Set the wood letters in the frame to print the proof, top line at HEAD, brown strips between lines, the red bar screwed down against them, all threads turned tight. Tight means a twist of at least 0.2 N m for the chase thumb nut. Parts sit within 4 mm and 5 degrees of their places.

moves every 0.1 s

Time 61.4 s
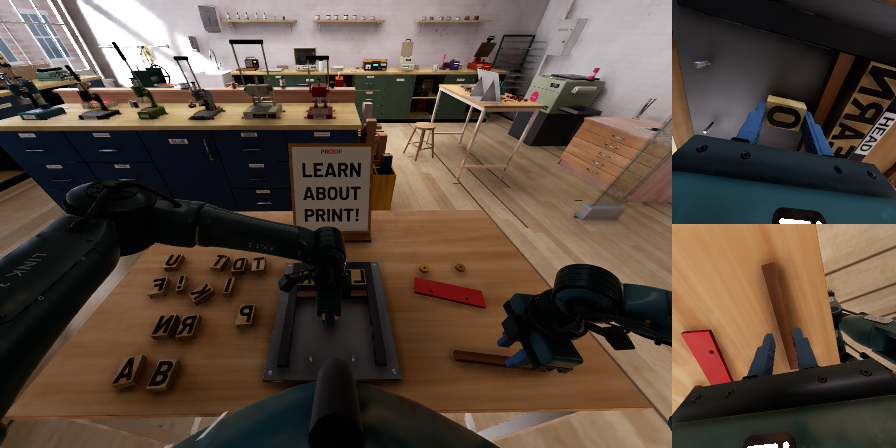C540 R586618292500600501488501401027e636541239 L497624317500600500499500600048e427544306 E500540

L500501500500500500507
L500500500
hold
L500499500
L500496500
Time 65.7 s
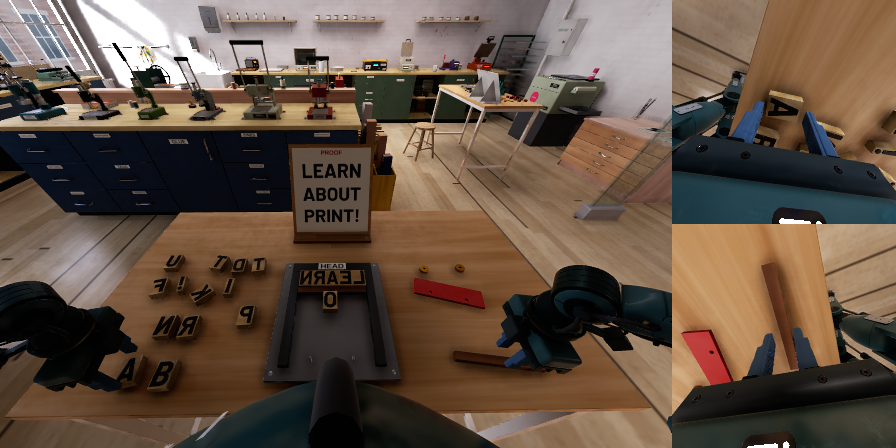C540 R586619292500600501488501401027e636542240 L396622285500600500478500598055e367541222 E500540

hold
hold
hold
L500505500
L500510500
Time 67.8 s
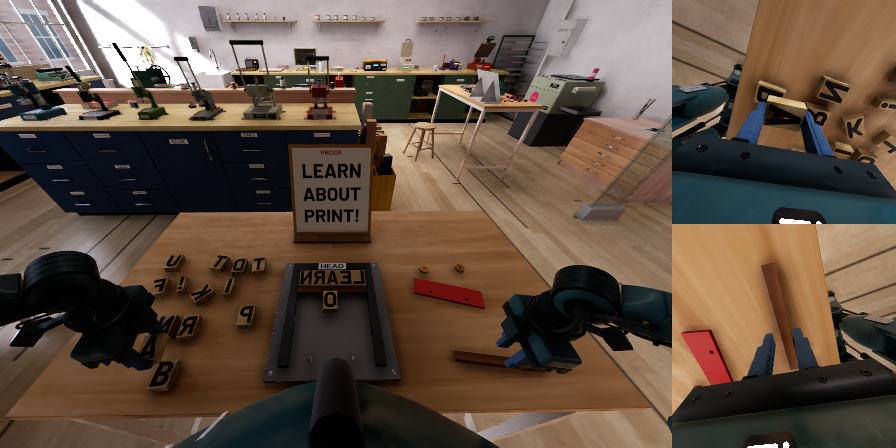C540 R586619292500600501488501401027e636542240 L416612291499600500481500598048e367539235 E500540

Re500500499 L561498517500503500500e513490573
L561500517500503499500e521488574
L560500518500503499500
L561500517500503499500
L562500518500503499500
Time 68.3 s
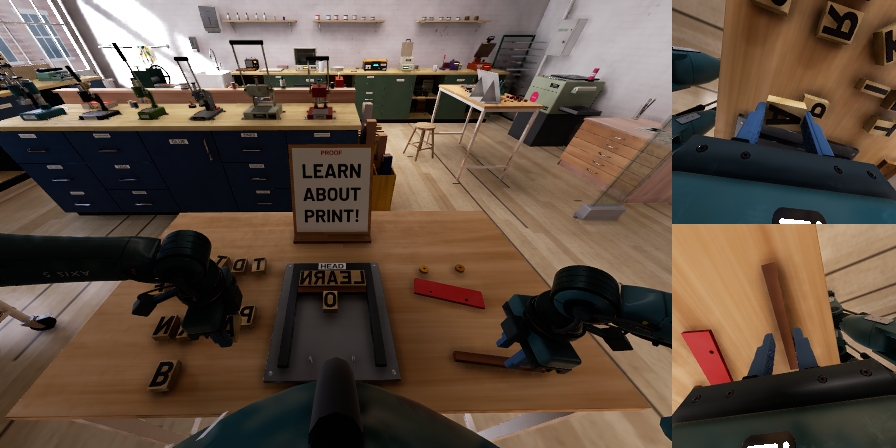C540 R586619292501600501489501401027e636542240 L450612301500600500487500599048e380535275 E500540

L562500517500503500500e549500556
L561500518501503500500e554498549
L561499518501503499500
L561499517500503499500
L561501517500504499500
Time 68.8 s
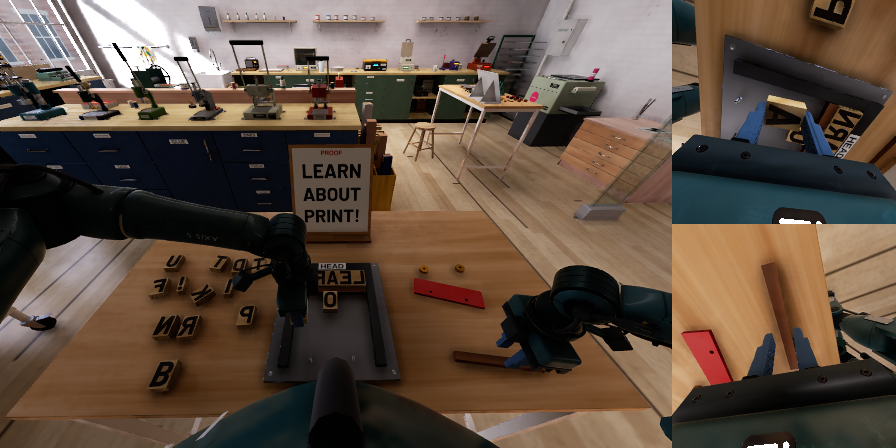C540 R587619292500600501488501401027e636542240 L484612311499600500493500600048e410536301 E500540

L561501518500504499500
L560502518501503500500
L554505516501503500500
L546508514501503499500
L529510510
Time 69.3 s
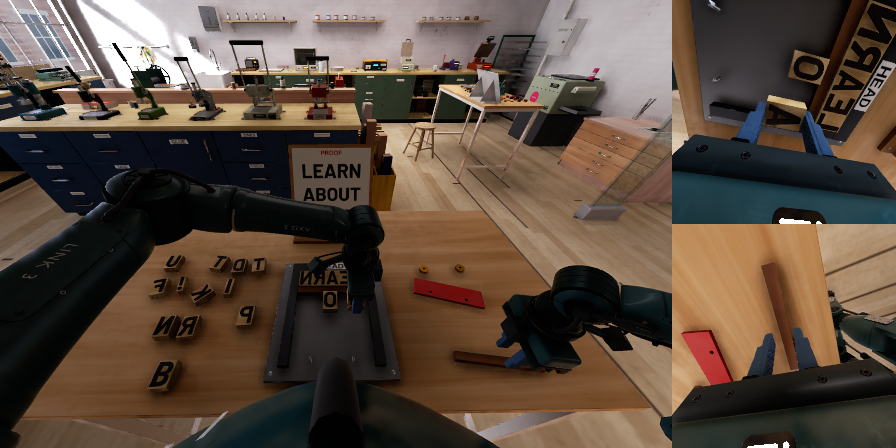C540 R586619292500600501489501401027e636542240 L513615320500600500498500600048e440541308 E500540

L514510505
L504506503
hold
hold
hold
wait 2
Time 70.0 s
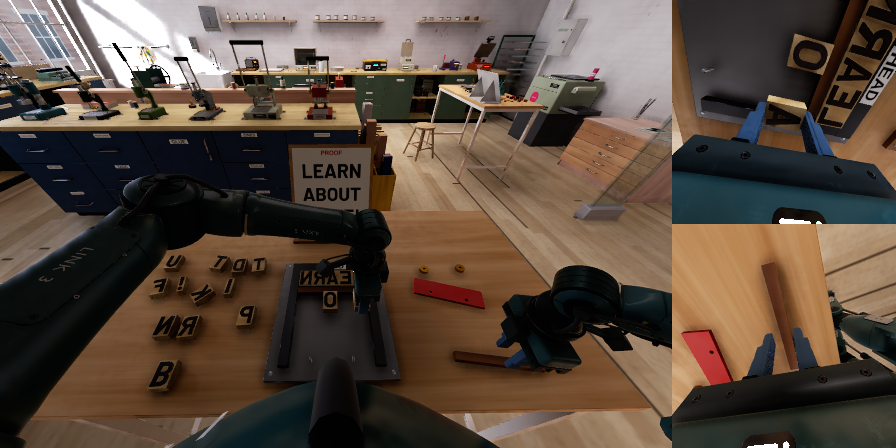C540 R586619292500600501489501401027e636542240 L515617321500600500498500600048e444543308 E500540

L501508500500501500500
L501515500
L501515500
L500513500
L500511500
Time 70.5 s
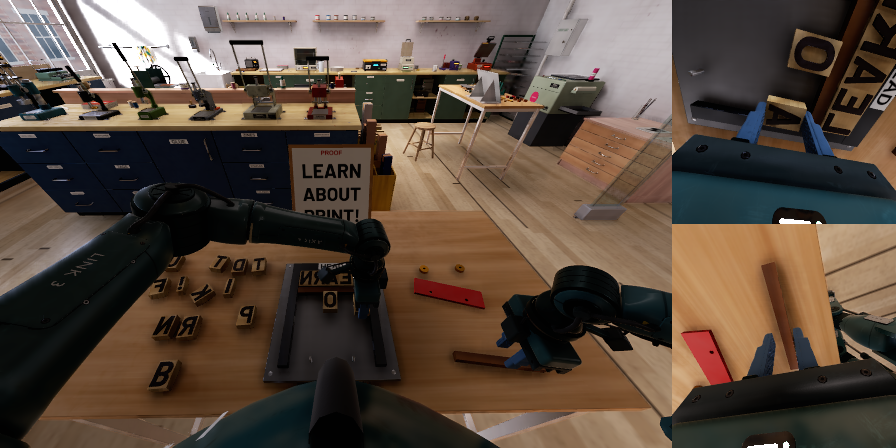C540 R586619292500600501488501401027e636542240 L515623321500600500499500600048e445547308 E500540

L500507500
L500504500
L500503500500500500510
L500502500500500500507
hold
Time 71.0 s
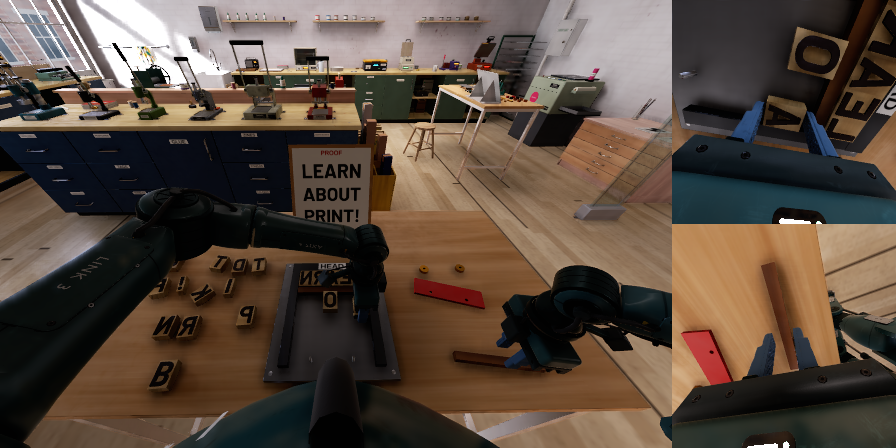C540 R586619292500600501488501401027e636542240 L515626321500600500499500600055e446548308 E500540

hold
L500499500
L500495500
L500492501e500492501
L500494505
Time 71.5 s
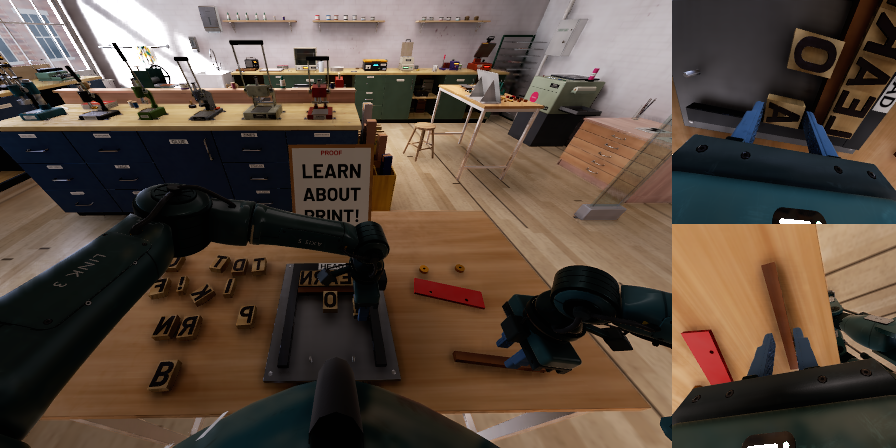C540 R586619292500600501488501401027e636542240 L515624321500600500499500600055e445546308 E500540

L500498509
L500500509
L500500507
L500500504
L500499503
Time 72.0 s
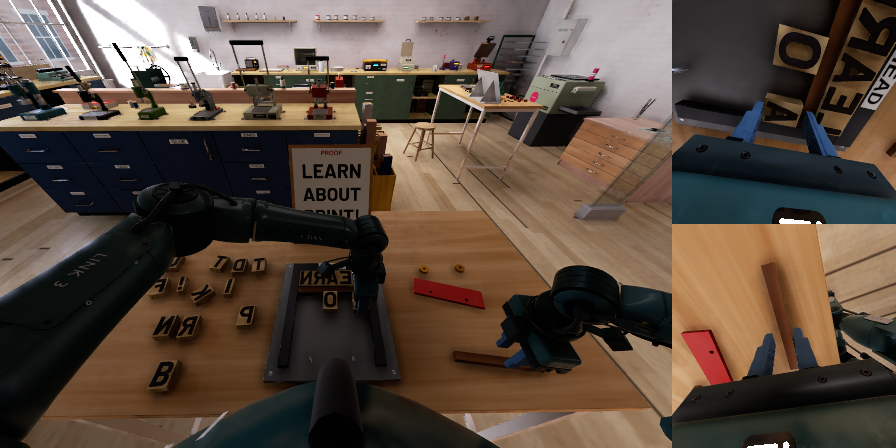C540 R586619292500600501488501401027e636542240 L515624325500600500499500600055e446546308 E500540

L500495502
L499491500500499500500
L492489497500493500500
L483489494500485500500
L471492489500474500500
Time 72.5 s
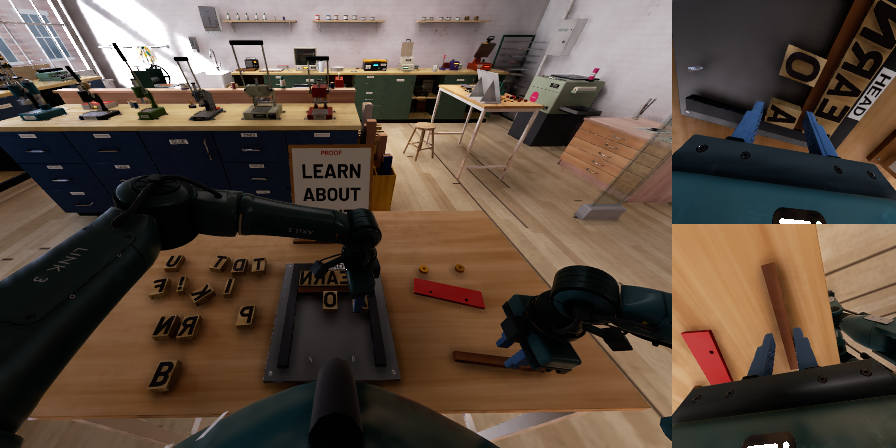C540 R586619292500600501489501401027e636542240 L510618323500600501483499598055e441543308 E500540

L461495485500465500500
L454497482499459500500
L451499480499455500500
L449500480500453501500
L449501480500453501500
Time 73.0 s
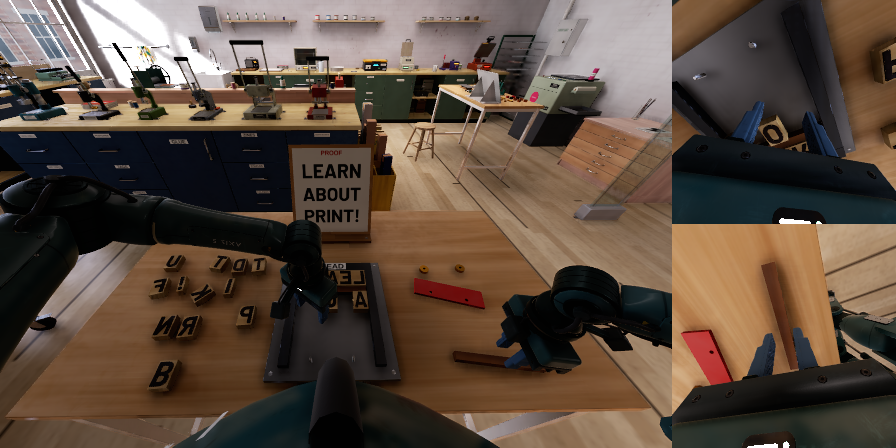C540 R586619292500600501489501401027e636542240 L484617312500600501416500554055e416541303 E500540

L449501480499453500500e451498476
L449500479499453500500e453496472
L449500480499453501500
L450500480500453501500
L449500480500453500500
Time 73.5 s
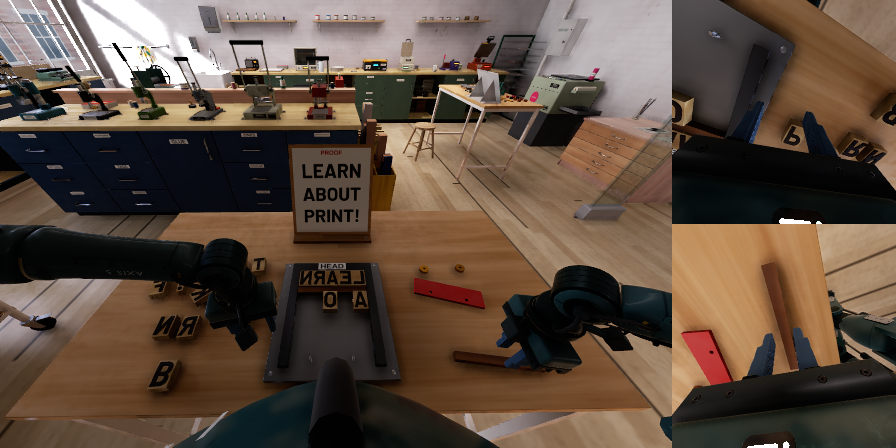C540 R586619292500600501489501401027e636542240 L456617301500600501405500468055e389540285 E500540

L449501480499453500500
L449501480499453500500
L450500480500454501500
L450501480500454501500
L452503481499455500500
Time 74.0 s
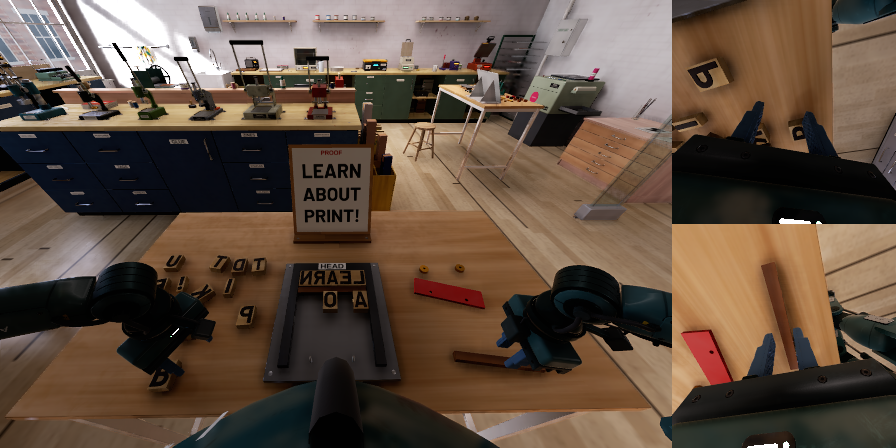C540 R586619292500600501488501401027e636542240 L430618290500600501458501409055e370541252 E500540

L458505484499462500500
L467508487500470501500
L479510492500481501500
L489510496500491500500
L496506499500497500500
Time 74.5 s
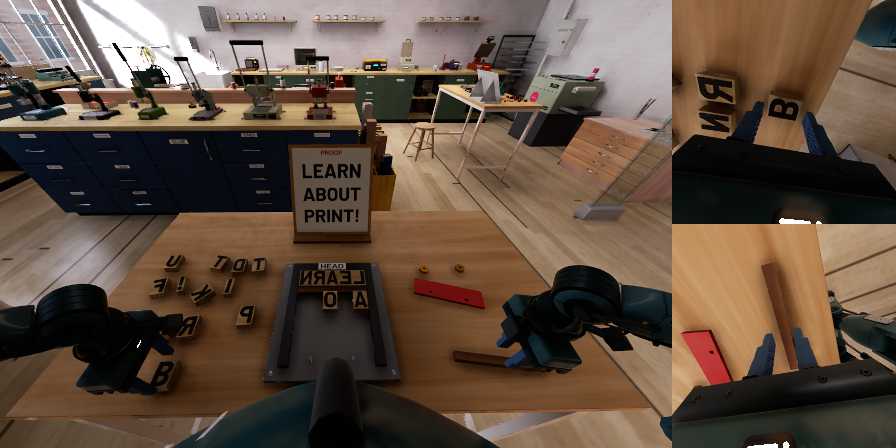C540 R586619292500600501488501401027e636542240 L415622284500600501507501400055e367540234 E500540

hold
hold
L500505501
L500510501
L500512501
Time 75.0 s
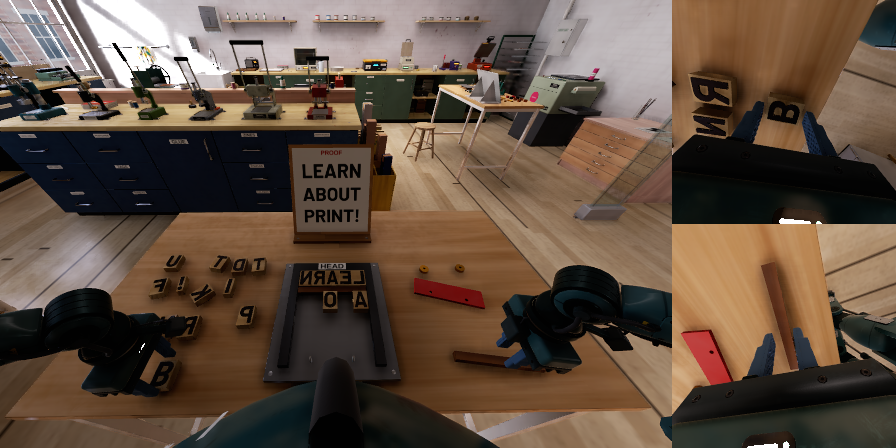C540 R586619292500600501489501401027e636542240 L415625284500600500507500400055e367540235 E500540

L500511501
L501508500
L500505500500500500488
hold
hold
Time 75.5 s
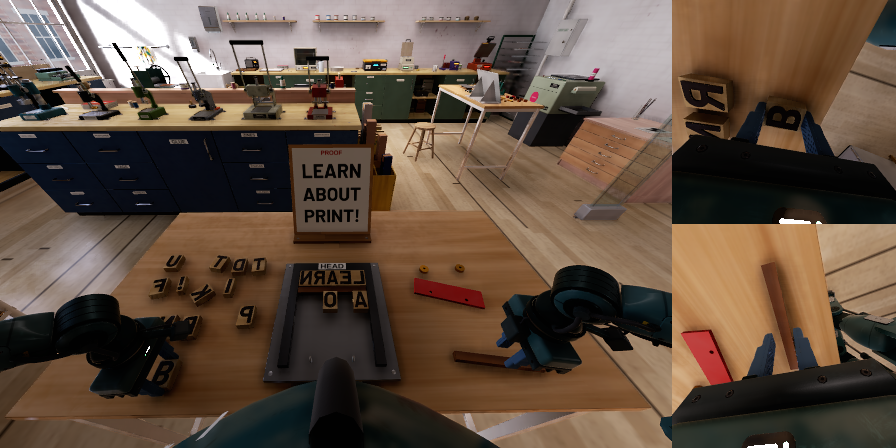C540 R586619292500600501489501401027e636542240 L415628284500600500507500400048e367541237 E500540

hold
L500499500
L500493500500500500494
L501486500
L502477500500501500500
L505471502500505500500
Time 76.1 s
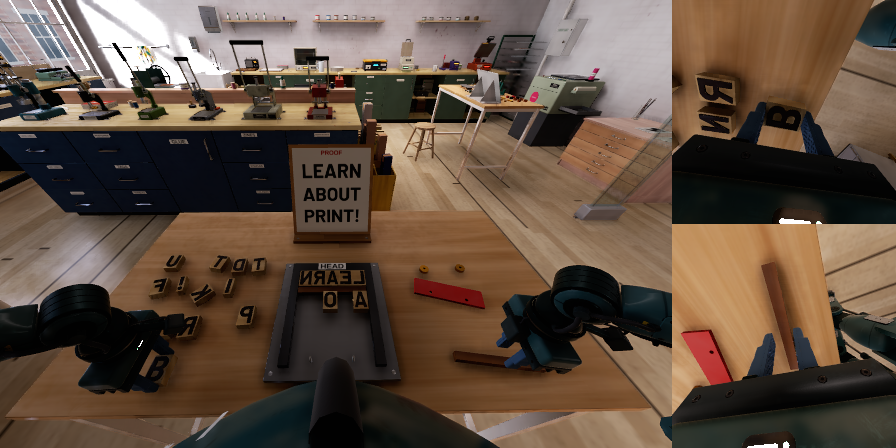C540 R586619292500600501489501401027e636542240 L415621284500600500505500400048e367540234 E500540

L516473506500517500500
L528479511500529500500
L539487515500539500500e507499550
L545493518500545500500e514497562
L547497519500547500500e521496565
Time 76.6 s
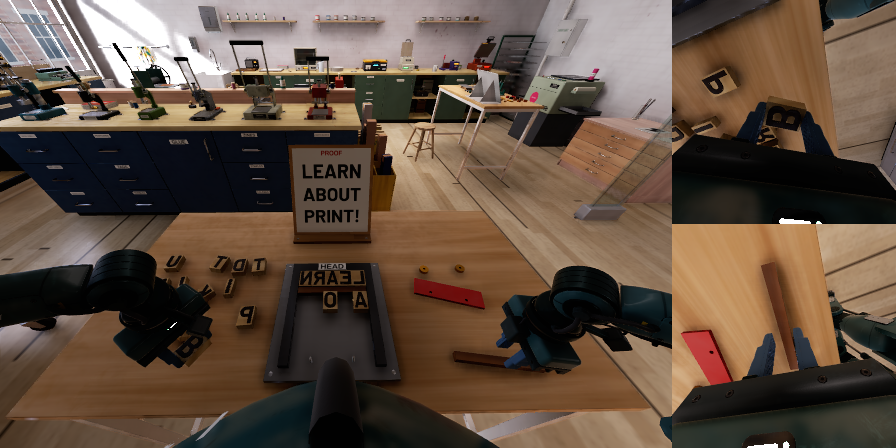C540 R586619292500600501488501401027e636542240 L434612292500600500442500419048e370539254 E500540

L547499518500548500500
L548500518500548500500
L548500518500548500500
L548500518500548499500
L548500518500548499500e541496542
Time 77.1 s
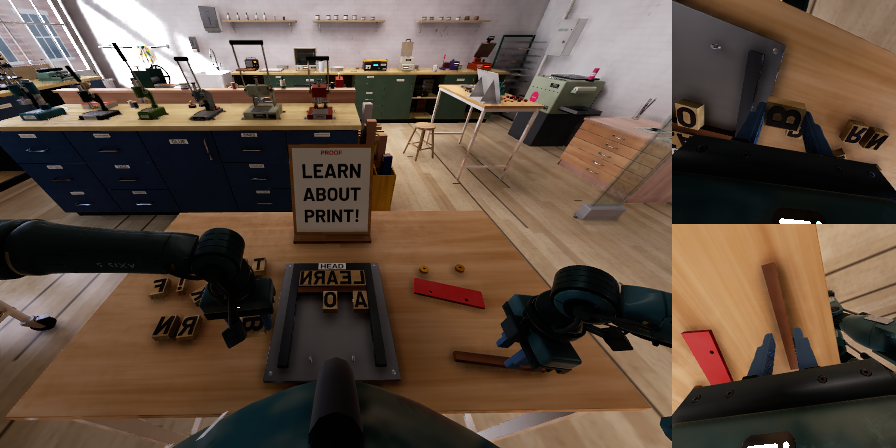C540 R586619292500600501488501401027e636542240 L461612302499600500400499498048e388539285 E500540

L548500518500548499500
L548500519500548499500
L548500518500548499500
L547500518500548500500
L547501518501549500500
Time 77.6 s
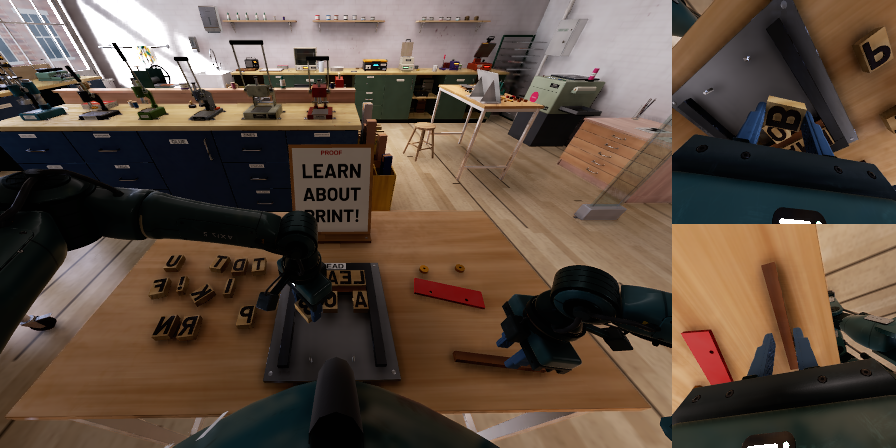C540 R586619292500600501489501401027e636542240 L487612313499600500438500579048e414539302 E500540

L547502518500548499500e545500515
L541505516500542499500
L533507513501534499500
L521509509501522499500
L510510505500511500500
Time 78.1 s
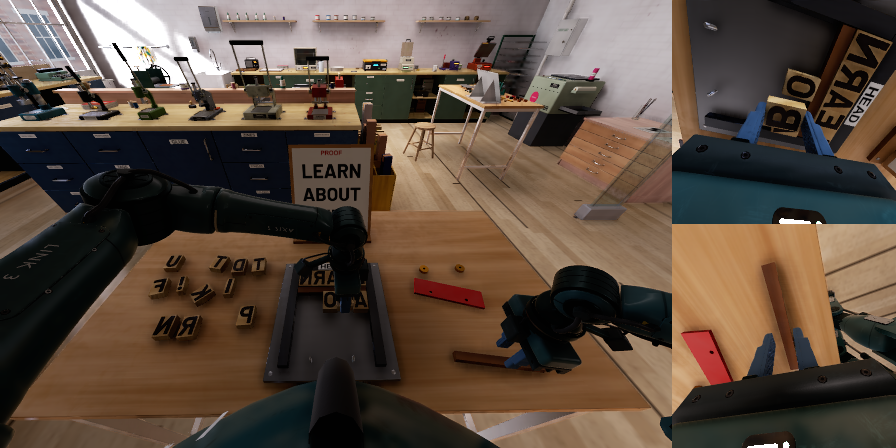C540 R586619292500600501489501401027e636542240 L505616320500600500496500600048e434541308 E500540

L504507501500505500500
L501502500
hold
hold
hold
L500506500
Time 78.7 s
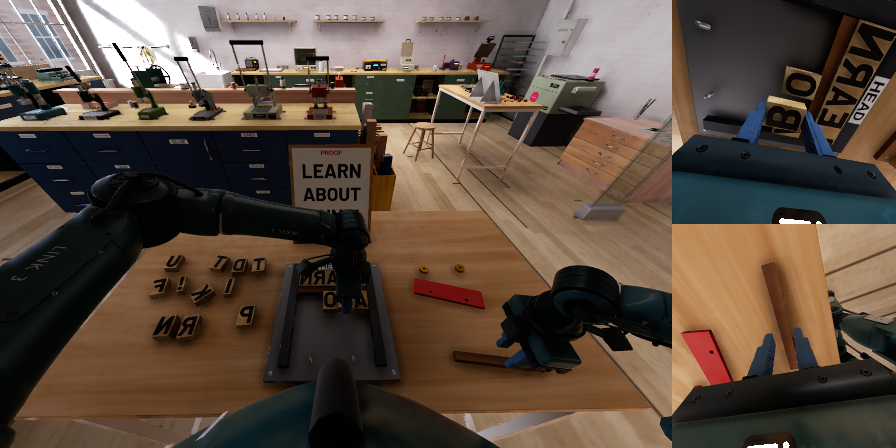C540 R586619292500600501489501401027e636542240 L506617320500600500499500600048e435542308 E500540

L500512500500500499500
L500515500
L500514501
L500511500
L500508500
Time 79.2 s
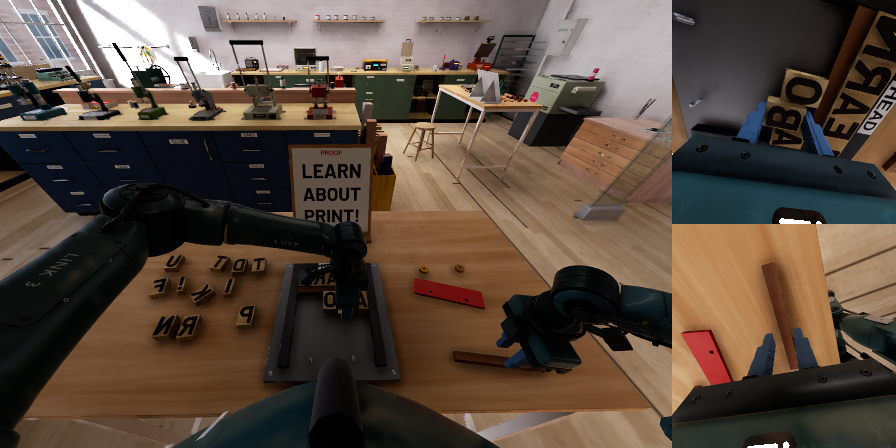C540 R586619292500600501488501401027e636542240 L506625320501600500499500600048e436546308 E500540

L500505500
L500502500500500500510
L500500500500500500507
hold
hold
L500499500
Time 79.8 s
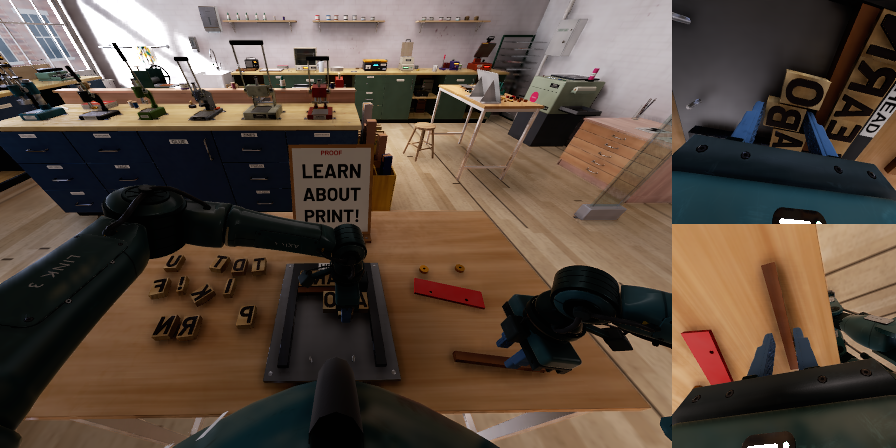C540 R586619292500600501488501401027e636542240 L506626321501600500499500600055e436547308 E500540

L500496500
L500493501
L500495505
L500498508
L500500509
